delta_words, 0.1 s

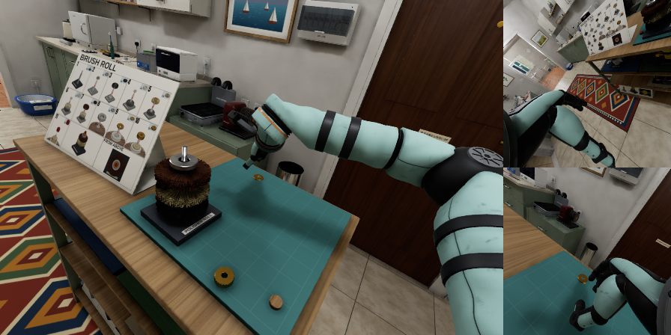R 47 275 523, -31 94 16, 47 1 88, 24, tips 13 14 90, 14 66 92, 5 36 62. L -367 140 -109, 0 100 0, 53 0 -85, 81, tips 13 10 103, 18 -89 104, 3 -90 105. Base. Head -33 14. Camera 1240, 8 48 87, 99 -17 0

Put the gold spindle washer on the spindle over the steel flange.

R right 20 down 27 away 39 tipaway 0 open 3t499497500i499502500m500501500 L right 0 B500500500
